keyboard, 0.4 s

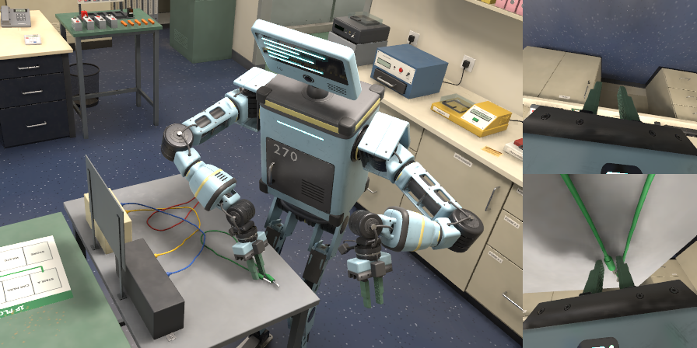R 121 1180 1237, 36 88 -31, 63 1 78, 23. L 410 1014 993, 22 87 -45, 89 1 45, 29. Base. Camera 1196, 6 54 84, 99 -11 0

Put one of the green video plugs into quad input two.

R> r2 x23
